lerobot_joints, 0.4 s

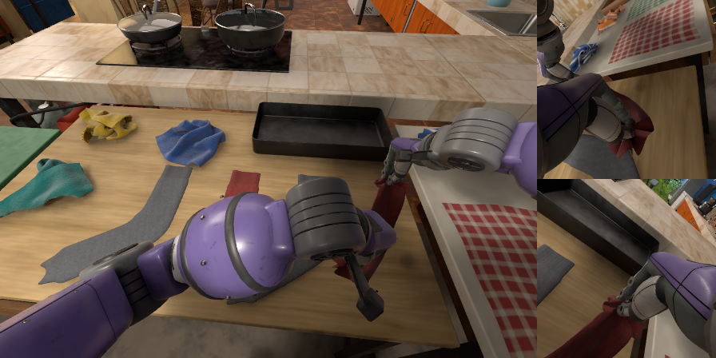R joints 114 67 -104 114 -133 56 -112, 525 -276 902, 0 0 -100, 100 -8 0, 0, tips 15 38 125, 24 49 125, 4 48 126, -12 47 122. L joints 67 6 -67 121 31 -90 24, 331 -154 902, 0 0 -100, -48 88 0, 0, tips 13 -37 125, 19 -51 126, 3 -49 125, -12 -47 122. Torso joints 425. Base. Head 0 49. Camera 167 0 1304, 66 0 -75, 0 -100 0
{"right_j1.pos": 113.8, "right_j2.pos": 67.3, "right_j3.pos": -104.2, "right_j4.pos": 114.3, "right_j5.pos": -133.3, "right_j6.pos": 56.1, "right_j7.pos": -112.1, "right_grip.pos": 0, "right_thumb_x.pos": 15.1, "right_thumb_y.pos": 37.5, "right_thumb_z.pos": 125.0, "right_index_x.pos": 23.8, "right_index_y.pos": 49.3, "right_index_z.pos": 125.4, "right_middle_x.pos": 4.3, "right_middle_y.pos": 48.5, "right_middle_z.pos": 125.7, "right_ring_x.pos": -12.4, "right_ring_y.pos": 47.2, "right_ring_z.pos": 122.0, "left_j1.pos": 66.8, "left_j2.pos": 5.8, "left_j3.pos": -66.7, "left_j4.pos": 120.6, "left_j5.pos": 30.9, "left_j6.pos": -89.8, "left_j7.pos": 24.4, "left_grip.pos": 0, "left_thumb_x.pos": 13.4, "left_thumb_y.pos": -36.8, "left_thumb_z.pos": 124.6, "left_index_x.pos": 19.3, "left_index_y.pos": -50.7, "left_index_z.pos": 125.6, "left_middle_x.pos": 3.2, "left_middle_y.pos": -48.6, "left_middle_z.pos": 125.1, "left_ring_x.pos": -12.4, "left_ring_y.pos": -46.5, "left_ring_z.pos": 121.9, "t1.pos": 424.7, "forward.pos": 0.0, "left.pos": 0.0, "turn_left.pos": 0.0, "pan.pos": 0.1, "tilt.pos": 48.7}

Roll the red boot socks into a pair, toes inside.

{"right_j1.pos": 115.4, "right_j2.pos": 65.7, "right_j3.pos": -102.8, "right_j4.pos": 115.6, "right_j5.pos": -131.5, "right_j6.pos": 59.6, "right_j7.pos": -111.4, "right_grip.pos": 0, "right_thumb_x.pos": 17.3, "right_thumb_y.pos": 61.5, "right_thumb_z.pos": 115.6, "right_index_x.pos": 19.4, "right_index_y.pos": 34.8, "right_index_z.pos": 118.8, "right_middle_x.pos": 4.8, "right_middle_y.pos": 41.6, "right_middle_z.pos": 122.1, "right_ring_x.pos": -12.4, "right_ring_y.pos": 47.2, "right_ring_z.pos": 122.0, "left_j1.pos": 67.9, "left_j2.pos": 7.2, "left_j3.pos": -64.3, "left_j4.pos": 123.7, "left_j5.pos": 33.7, "left_j6.pos": -92.5, "left_j7.pos": 24.5, "left_grip.pos": 0, "left_thumb_x.pos": 17.3, "left_thumb_y.pos": -61.3, "left_thumb_z.pos": 114.8, "left_index_x.pos": 20.1, "left_index_y.pos": -36.6, "left_index_z.pos": 119.7, "left_middle_x.pos": 4.4, "left_middle_y.pos": -41.9, "left_middle_z.pos": 121.9, "left_ring_x.pos": -12.4, "left_ring_y.pos": -47.2, "left_ring_z.pos": 121.9, "t1.pos": 424.7, "forward.pos": 0.0, "left.pos": 0.0, "turn_left.pos": 0.0, "pan.pos": 0.1, "tilt.pos": 48.7}
